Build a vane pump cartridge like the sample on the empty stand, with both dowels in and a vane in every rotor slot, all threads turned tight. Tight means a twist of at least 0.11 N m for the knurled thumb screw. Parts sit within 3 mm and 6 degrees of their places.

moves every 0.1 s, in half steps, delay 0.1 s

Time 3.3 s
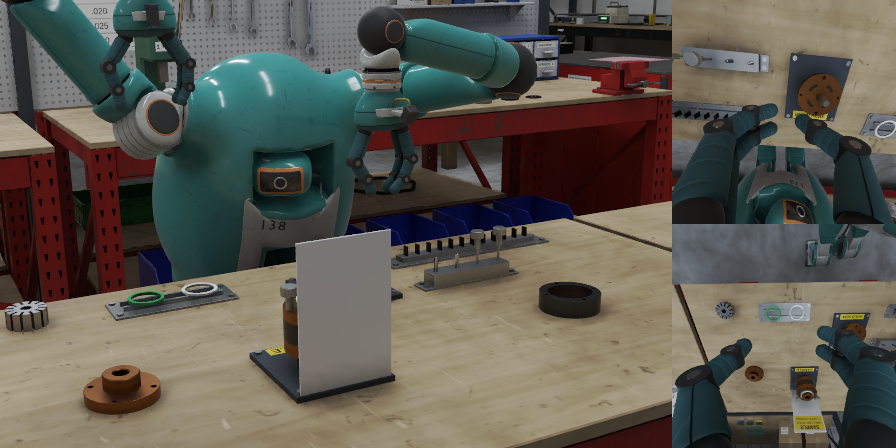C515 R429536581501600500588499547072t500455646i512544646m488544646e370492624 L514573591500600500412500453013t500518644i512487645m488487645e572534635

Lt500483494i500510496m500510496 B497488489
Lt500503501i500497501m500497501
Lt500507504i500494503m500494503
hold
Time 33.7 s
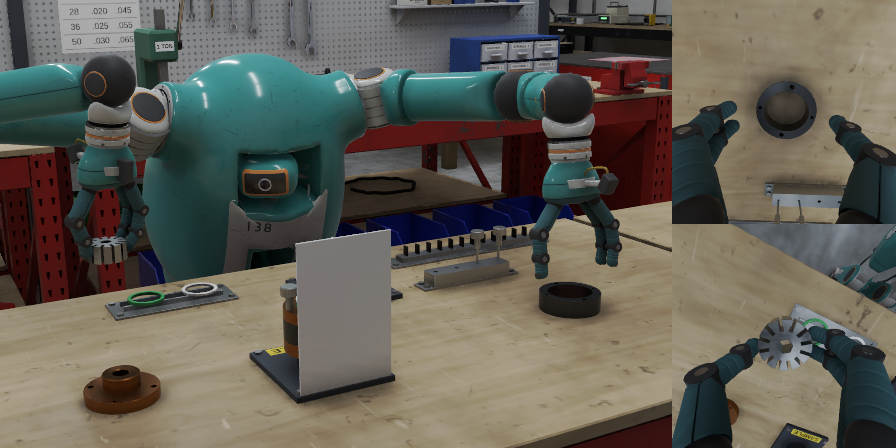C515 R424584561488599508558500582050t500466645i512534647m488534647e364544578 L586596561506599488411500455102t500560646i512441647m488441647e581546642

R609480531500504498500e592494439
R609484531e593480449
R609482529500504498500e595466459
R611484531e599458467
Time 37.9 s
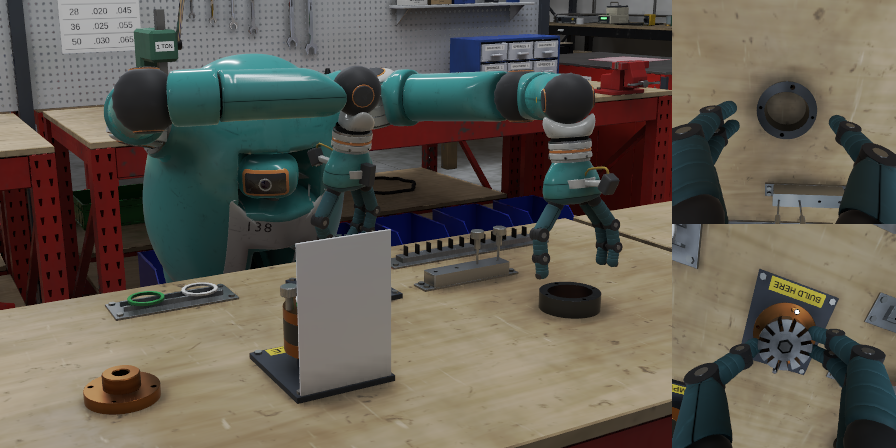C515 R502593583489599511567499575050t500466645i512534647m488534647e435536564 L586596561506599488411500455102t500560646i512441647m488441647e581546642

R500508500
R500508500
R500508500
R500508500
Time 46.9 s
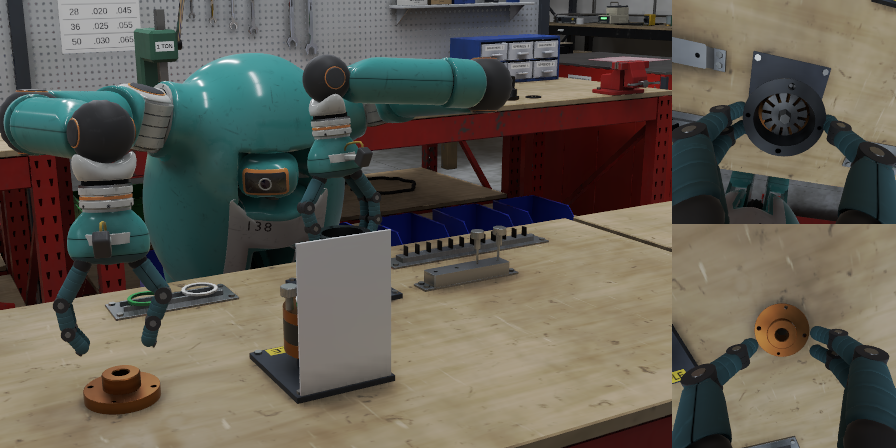C515 R437594492503599486402500480058t500462645i512537646m488537646e395543563 L502590584508599489418500442080t500550646i512453647m488453647e562540627

L498508500
L500508502
L500508502
L500506500
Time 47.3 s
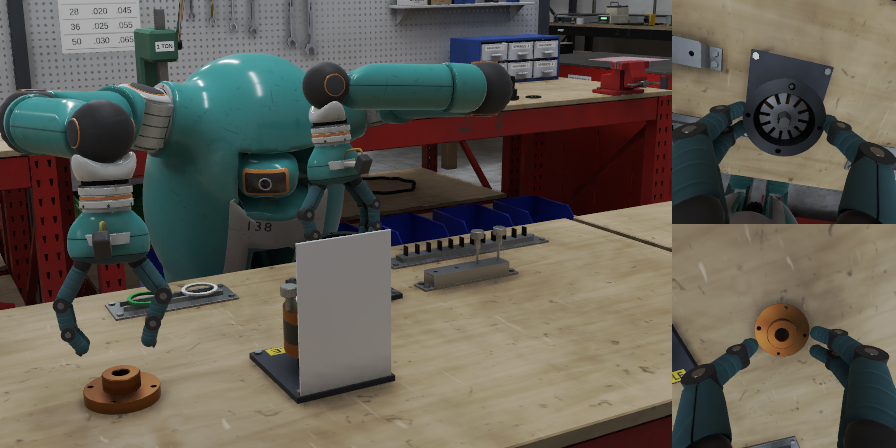C515 R437594492503599486402500480058t500462645i512537646m488537646e395543563 L502593584508599489419500442080t500550646i512453647m488453647e563541627

L500508500
L500508500
L500508502
L500508502
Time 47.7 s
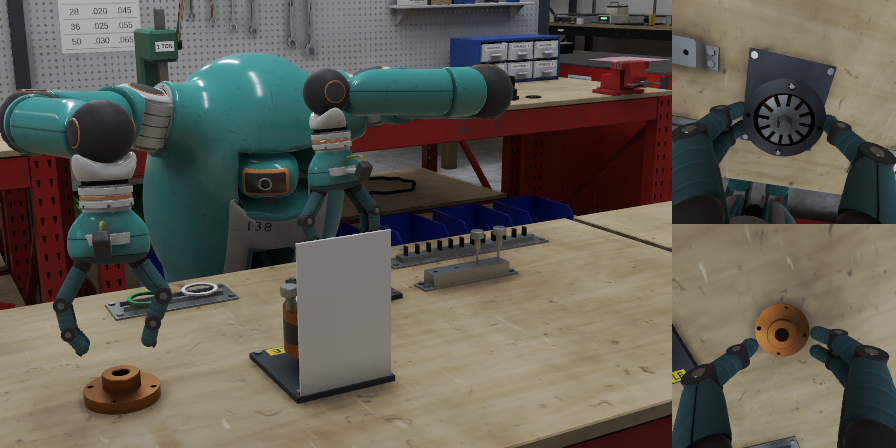C515 R437594492503599486402500480058t500462645i512537646m488537646e395543563 L502595584508599489418500442080t500550646i512453647m488453647e563542627

L500506500
hold
L500496500
hold
hold
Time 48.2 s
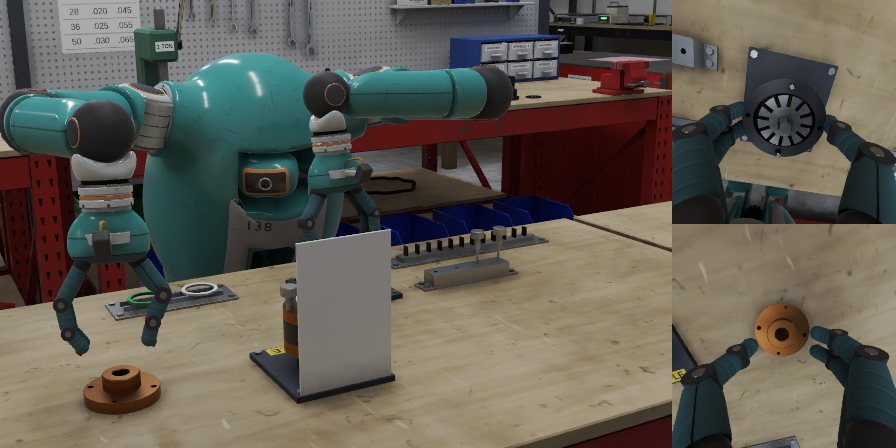C515 R437594492503599486402500480058t500462645i512537646m488537646e395543563 L502596584508599489418500442080t500550646i512453647m488453647e563543627

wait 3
Lt500479498i500516499m500516499
L500500500t500490500i500508500m500508500
Lt500501500i500499500m500499500
Lt500502500i500498500m500498500
Lt500502500i500497500m500497500
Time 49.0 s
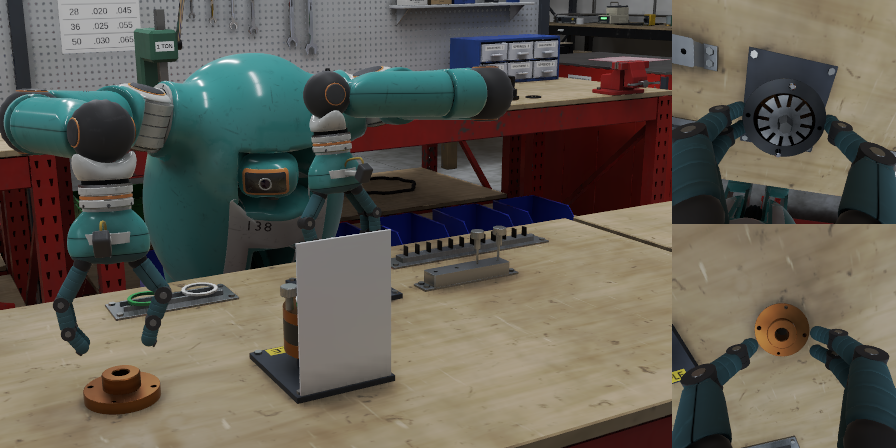C515 R437594492503599486402500480058t500462645i512537646m488537646e395543563 L502596584508599488419500442085t500553646i512450647m488451647e563543627

Lt500503500i500497500m500497500
Lt500506500i500494500m500494500
Lt500504500
Li500497500
hold
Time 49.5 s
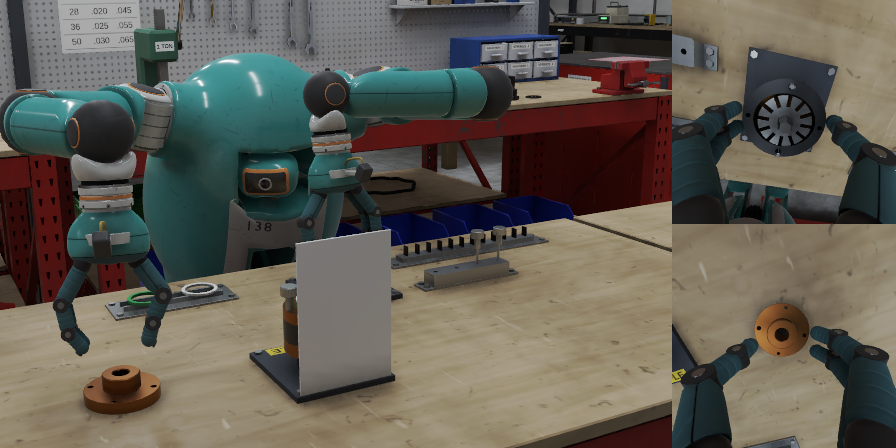C515 R437594492503599486402500480058t500462645i512537646m488537646e395543563 L502596584508599488418500442095t500557646i512445647m488445647e563543627

Lt500499500
L498498500
L498492500
L500484500
L502480500
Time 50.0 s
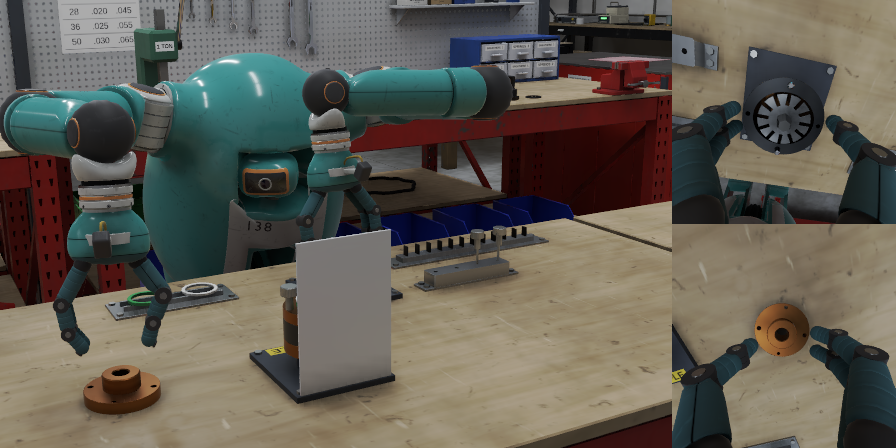C515 R437594492503599486402500480058t500462645i512537646m488537646e395543563 L501594584508599489418500442094t500556646i512445647m488445647e563542627

L502478500
L500478500
L500478500
L500478500t500499500m500501500
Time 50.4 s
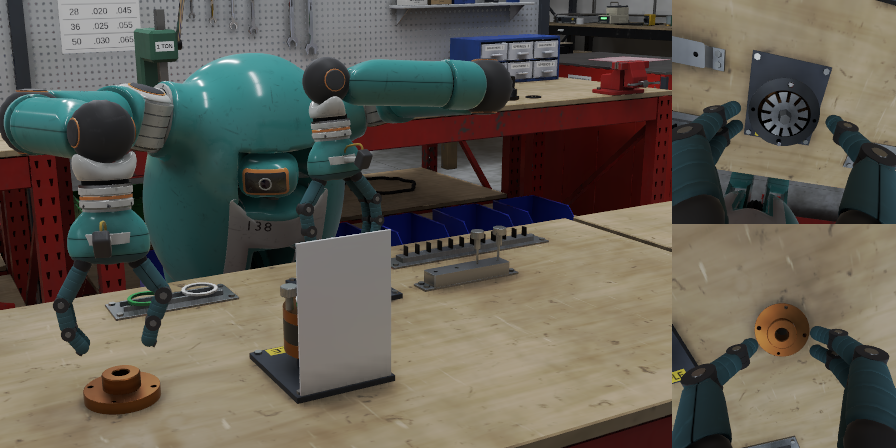C515 R437594492503599486402500480058t500462645i512537646m488537646e395543563 L502589584508599489418500442094t500556646i512445647m488445647e562539627

L500478500t500491500i500509500m500509500
L502478502t500488500i500511500m500512500
L506480508502496500500t500490500i500511500m500512500
L512482518506490500500t500494500i500512500m500512500
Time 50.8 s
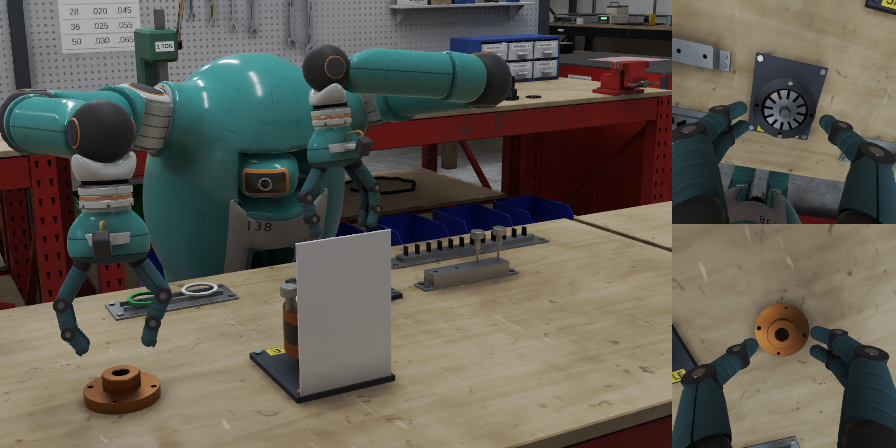C515 R437594492503599486402500480058t500462645i512537646m488537646e395543563 L502585585508599489419500441074t500546646i512455647m488456647e562537628

L519486525508486500500t500496500i500512500m500512500
L525490531510484500500t500495500i500512500m500512500e516484516
L527494535512482500500t500493500i500512500m500512500e521474521
L527496535512480500500t500489500i500512500m500512500e519472521
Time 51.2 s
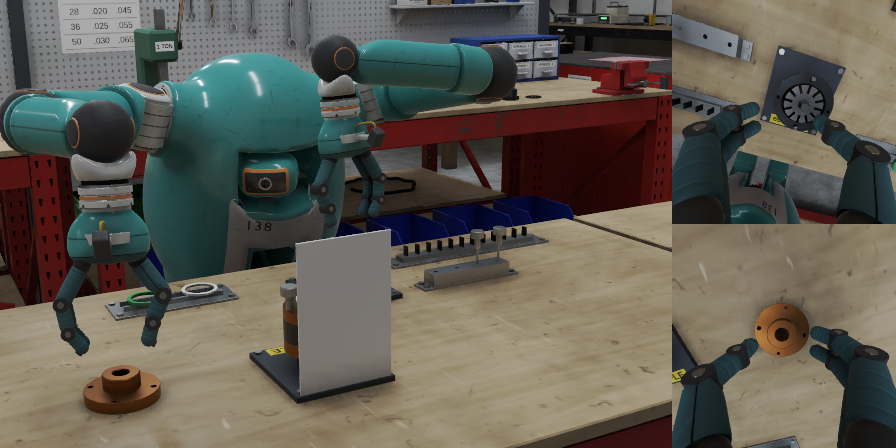C515 R437594492503599486402500480058t500462645i512537646m488537646e395542563 L507582592509600497427505432054t500540646i512469647m488470647e566533631

L527500537512480500500t500488500i500513500m500512500
L527500537512480502500t500488500i500513500m500512500
L527504535512480502500t500488500i500513500m500512500
L527506535512482502500t500487500i500506500m500506500
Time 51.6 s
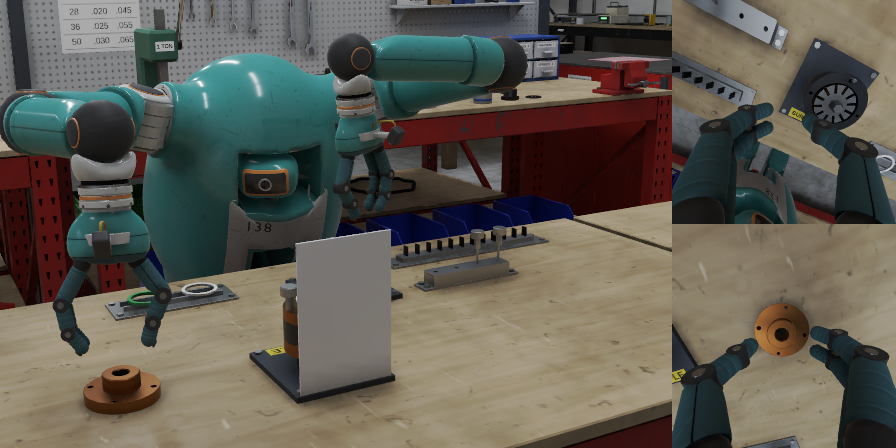C515 R437594492503599486402500480058t500462645i512537646m488537646e395543562 L513583600508599507438510423024t500525646i512484647m488484647e571532636

L527508537512482502500t500487500i500505500m500505500
L527510535512480504500t500497499i500505499m500504499
L527512535512480504500t500492496i500509497m500509497
L527514535512482504500t500496499i500503499m500503499
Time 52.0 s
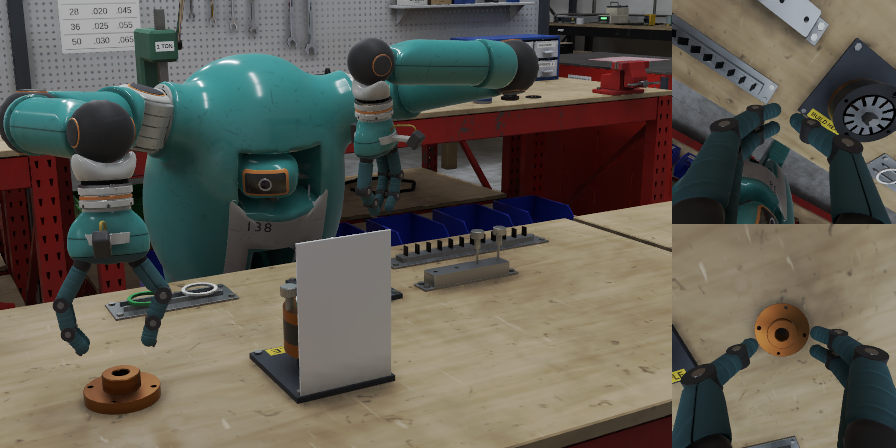C515 R437594492503599486402500480058t500462645i512537646m488537646e395543562 L519585608504599516449516416006t500515644i512491646m488491646e577534641

L527516533510482502500t500491498i500504498m500504498
L525520531510484504500t500489496i500506497m500506497
L523524531510484504500t500502501i500497501m500498501
L523528529508484504500t500506503i500494502m500494502
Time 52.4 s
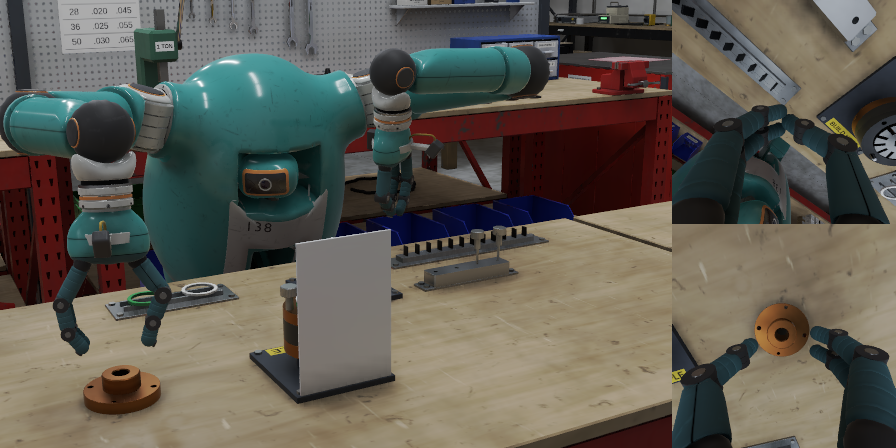C515 R437594492503599486402500480058t500462645i512537646m488537646e395543562 L524589615499597524459521411000t500506642i512495644m488495644e583537647

L521532525508486502500
L515534520506490502500i500497501m500497501
L508532512504494502500
L506528508502496502500
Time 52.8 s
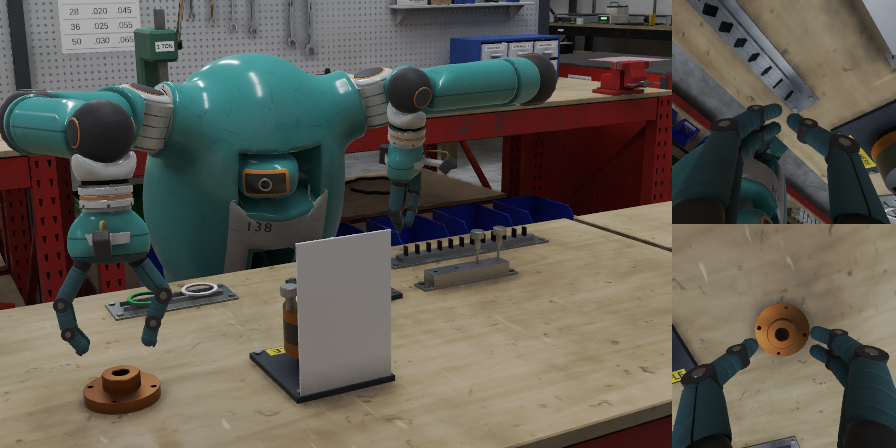C515 R437594492503599486402500480058t500462645i512537646m488537646e395543562 L527596619495596528466525409005t500512645i512490646m488489646e587541652

L504522504
L502518502
L500510500
L500504500
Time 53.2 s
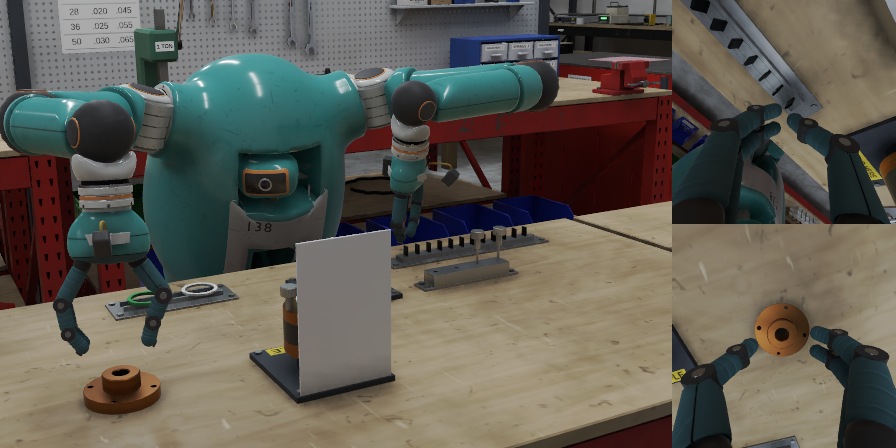C515 R437594492503599486402500480058t500462645i512537646m488537646e395543562 L528600620495596528467525409005t500512645i512489646m488489646e588543652

hold
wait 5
L500514500
L498526500
L498528502
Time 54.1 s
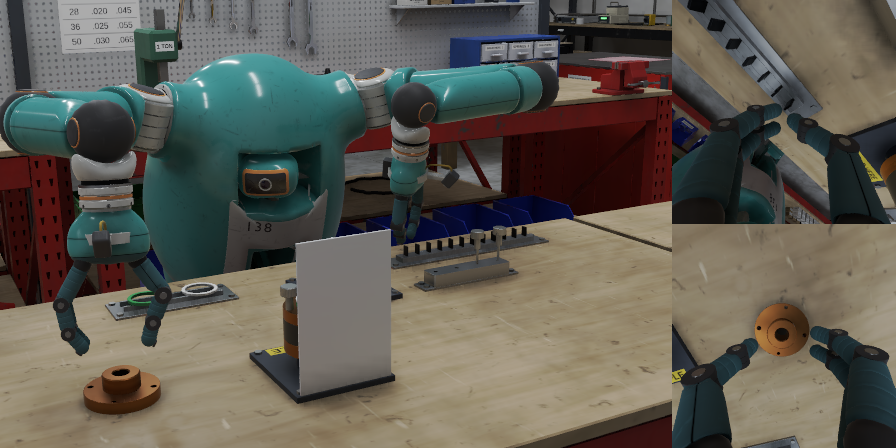C515 R437594492503599486402500480058t500462645i512537646m488537646e395543563 L528602620495596528467525409005t500512645i512489646m488489646e588545652

L500520500
L500512500
hold
hold
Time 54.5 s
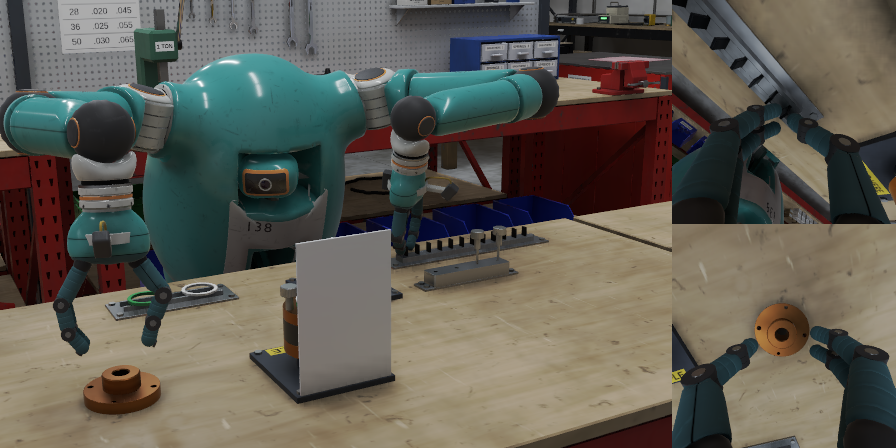C515 R437594492503599486402500480058t500462645i512537646m488537646e395543562 L528605620495596528467525409005t500512645i512489646m488489646e588546652

Lt500496500i500503500m500503500
Li500504500m500504500
Lt500495500i500504500m500504500
Lt500496500i500505500m500504500
Lt500498499i500502499m500502499
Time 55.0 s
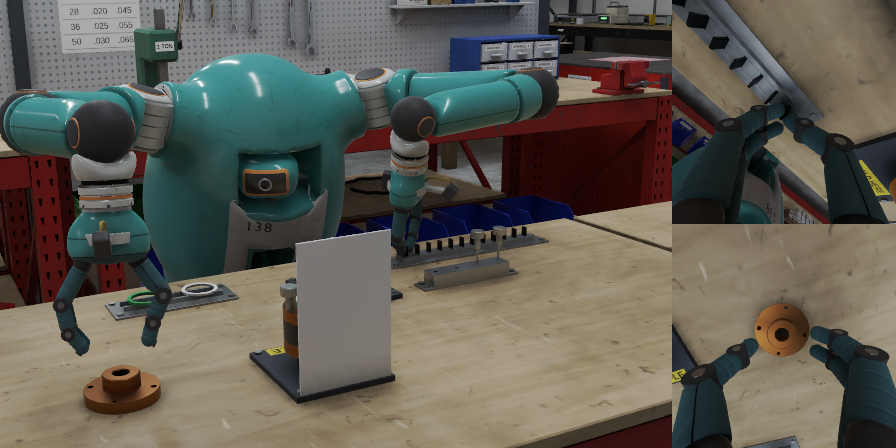C515 R437594492503599486402500480058t500462645i512537646m488537646e395543562 L528605620495596528467525409000t500507645i512493647m488493646e588546652

Lt500494497i500505498m500504498
Lt500489494i500508495m500507496
Li500509496m500507497
Li500509496
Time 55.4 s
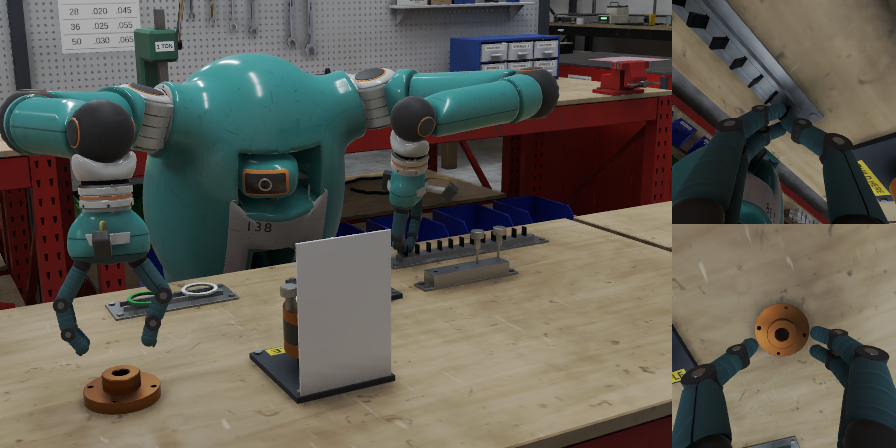C515 R437594492503599486402500480058t500462645i512537646m488537646e395543562 L528605620495596528467525409000t500504644i512494646m488497645e588546652

L500496500500498500500
L500478500
L498454494500494500500i500509496e498472502
L485434476500466498500e490456494
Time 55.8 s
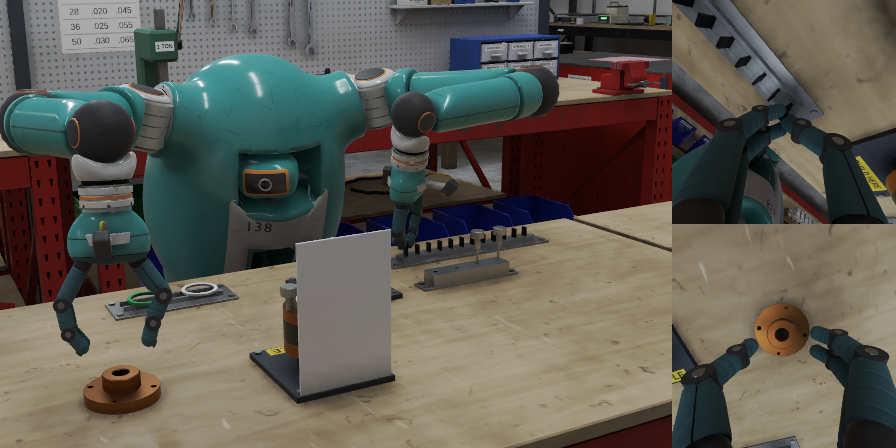C515 R437594492503599486402500480058t500462645i512537646m488537646e395543563 L527601620494596528469525408000t500504644i512494646m488497645e588543652

L473428457500436498500
L464440443502418498500
L462456437502410498500
L460466437504406496500
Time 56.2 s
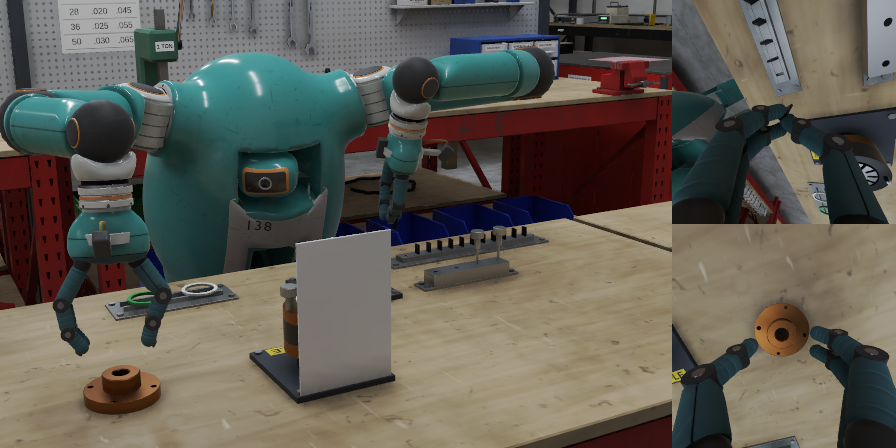C515 R437594492503599486402500480058t500462645i512537646m488537646e395542563 L520588608482596522523526406000t500504644i512494646m488497645e584536649

L460474437504404496500
L460480437502404498500
L460484439502406498500e478472483
L460486439502406500500e476470483
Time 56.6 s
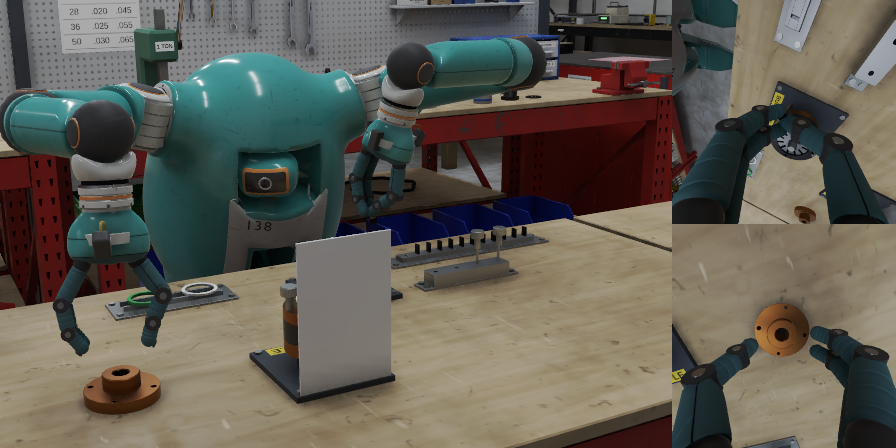C515 R437594492503599486402500480058t500462645i512537646m488537646e395543563 L511583595473596508579527444000t500504644i512494646m488497645e579530644

L458490437502404500500e471470479
L458496437502404502500e467474477
L460504441504410502500e463474475
L471518457502432502500e469486477
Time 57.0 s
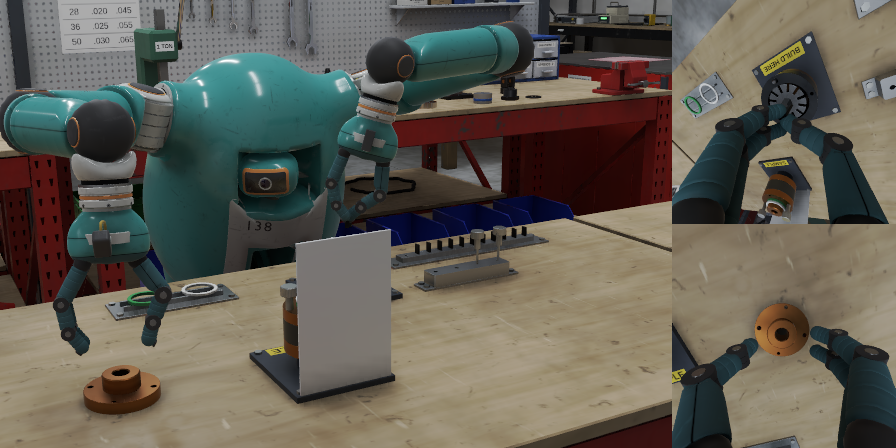C515 R437595492503599486402500480058t500462645i512537646m488537646e395543563 L503582581473596492596528508000t500504644i512494646m488497645e572525639

L481526473500456500500
L492520488500478500500
hold
hold
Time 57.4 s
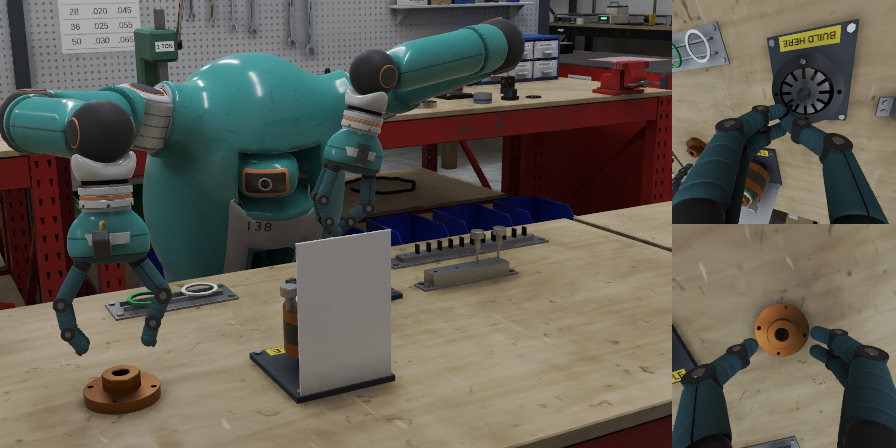C515 R437594492503599486402500480058t500462645i512537646m488537646e395543563 L500586577475596486592528528000t500504644i512494646m488497645e569524636

hold
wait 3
L498502502498502500500
L496506502494504500500
L496508502494504500500
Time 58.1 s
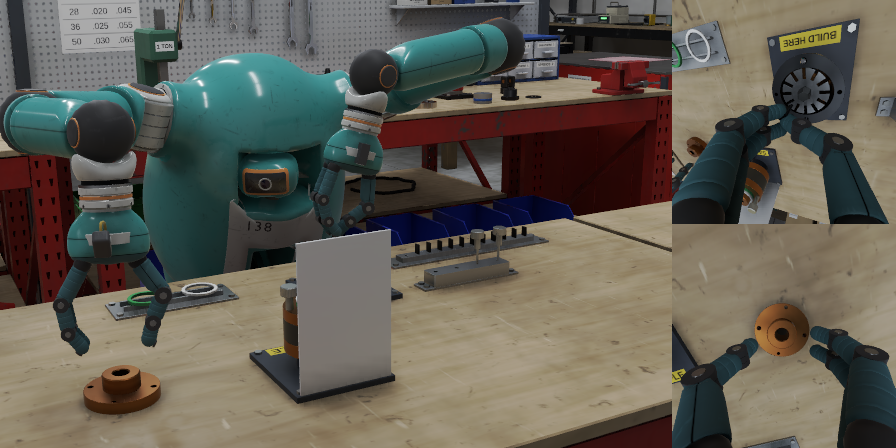C515 R437594492503599486402500480058t500462645i512537646m488537646e395543563 L500586577475596485592528526000t500504644i512494646m488497645e569524637

L498508502
L500508500
L500508500t500492497i500510496
L500508500
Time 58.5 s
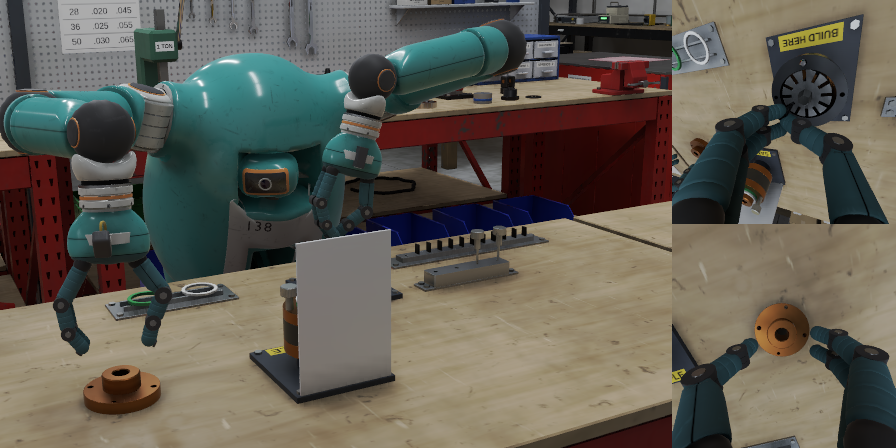C515 R437594492503599486402500480058t500462645i512537646m488537646e395543563 L499588578475595484593529524000t500504644i512494646m488497645e570525637

L500508500
L500508500
L500508500
L500508500
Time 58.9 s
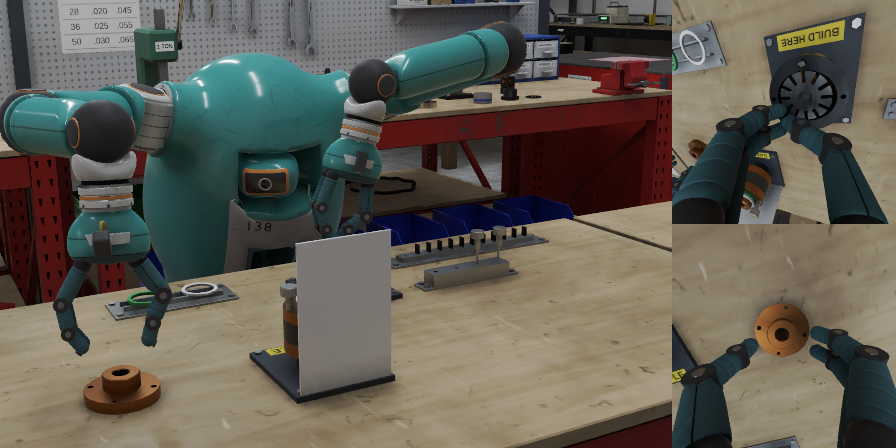C515 R437594492503599486402500480058t500462645i512537646m488537646e395543563 L499590577475595484593529524000t500505645i512494646m488497645e570526637

L500508500t500491496i500511495m500506498
hold
L500502500
hold
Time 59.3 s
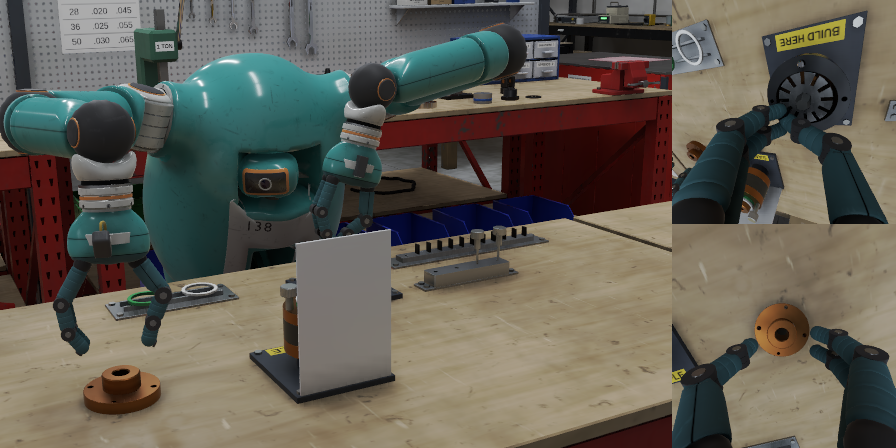C515 R437594492503599486402500480058t500462645i512537646m488537646e395543563 L499591577475595484593529524000t500505645i512495646m488497645e570526636

hold
Lt500495498i500506498m500503499
Lt500499500i500501500m500501500
Lt500501500i500499500m500499500
Lt500503500i500497500m500497500
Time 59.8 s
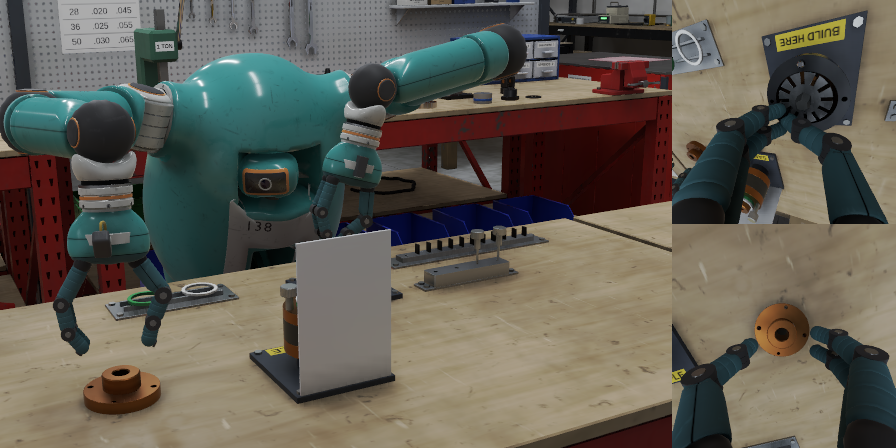C515 R437594492503599486402500480058t500462645i512537646m488537646e395543563 L499591577475595484593529524000t500506645i512493647m488496646e570526636

Lt500504499i500496499m500496499
Lm500496500
Lt500502500
Lt500502501m500497501
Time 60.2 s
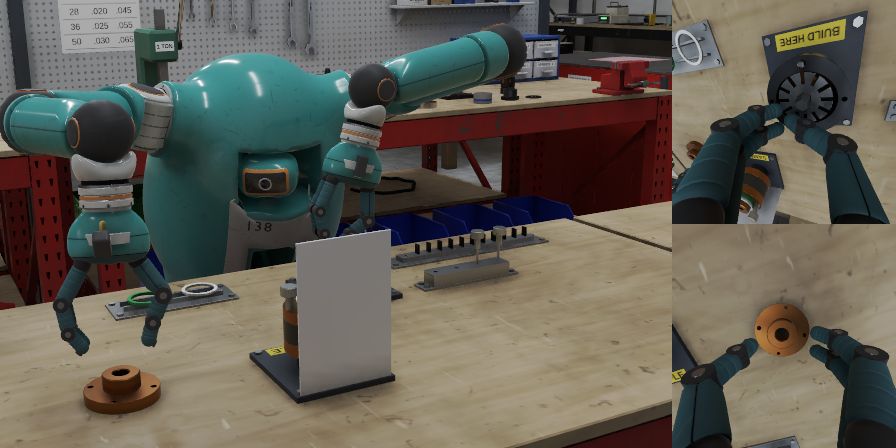C515 R437594492503599486402500480058t500462645i512537646m488537646e395543563 L499591577475595484593529524001t500509645i512490646m488493645e570526636

L502490502500502500500t500502501
L504474506500508500500i500500501m500498501
L515470520500526500500m500498501
L531484539498556498500t500501500
